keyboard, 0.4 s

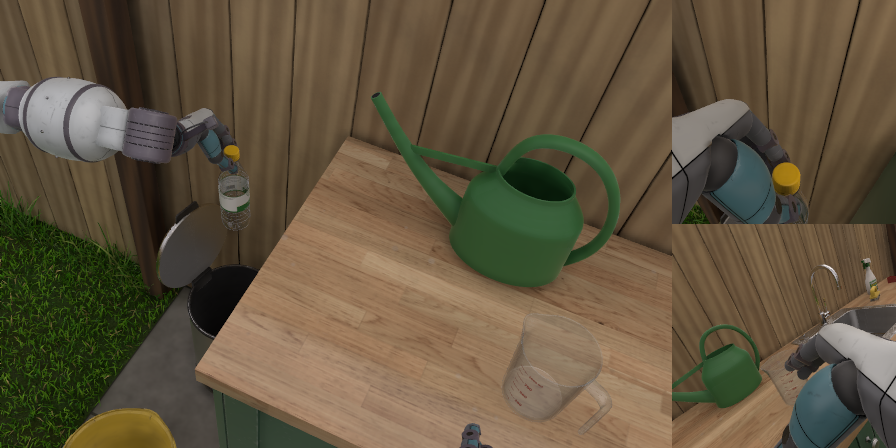R 160 769 297, -4 54 84, 97 -17 16, 119, tips 21 -14 152, 30 130 154, 6 130 155. L -131 989 978, 52 85 8, 17 -1 -98, 22, tips 22 -35 153, 30 -76 155, 6 -78 154. Camera 1910, 7 77 64, 100 -9 0

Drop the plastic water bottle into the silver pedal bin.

L> d2 f97 q8 x15
